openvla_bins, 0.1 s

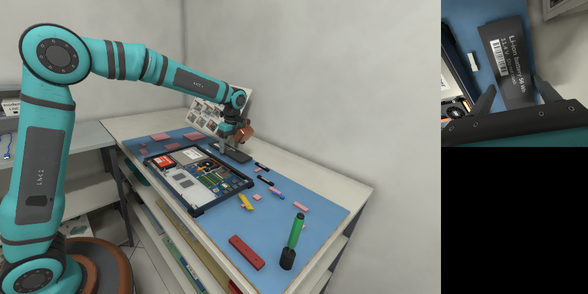R 40 3 902, -6 90 43, 76 -24 60, 80. Camera 431, 5 -90 -43

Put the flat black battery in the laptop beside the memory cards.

128 128 128 128 128 128 186
